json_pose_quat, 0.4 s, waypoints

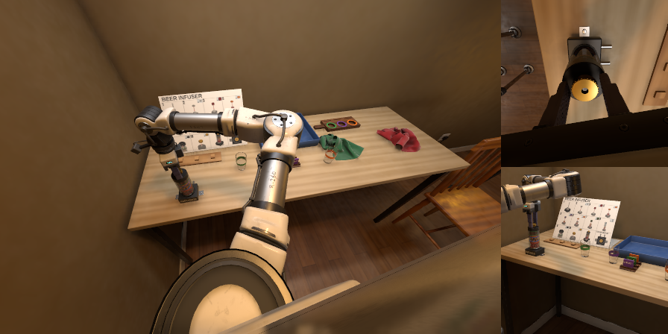R 715 119 170, 0 0 -100, 99 12 0, 41. Camera 244 -23 661, 63 -20 -75, -30 -95 0
{"arm": {"position": [0.715, 0.119, 0.170], "rotation": [0.000, -0.665, -0.747, -0.002], "gripper": 0.041}}

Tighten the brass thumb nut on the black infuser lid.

{"arm": {"position": [0.714, 0.120, 0.170], "rotation": [0.001, -0.299, -0.954, -0.002]}}
